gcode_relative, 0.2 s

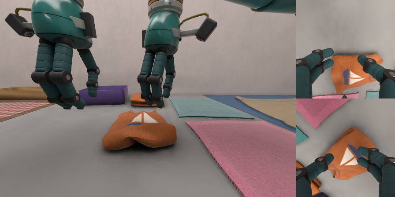R 408 -29 103, 8 0 -100, -85 52 -7, 44, tips 0 -31 145, 12 30 147, -12 30 146. L 382 130 110, 10 0 -100, 100 0 10, 45, tips 0 31 146, 12 -30 146, -12 -30 146. Base. Head 0 14. Camera 188 0 153, 97 0 -25, 0 -100 0

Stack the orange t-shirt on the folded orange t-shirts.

T1 G91 G1 X-7.9 Y-2.7 Z-0.7 A-0.5 B-0.5 C6.6 S44.7
T2 G91 G1 X-1.8 Y-11.8 Z-2.9 A0.0 B0.0 C0.0 S45.0
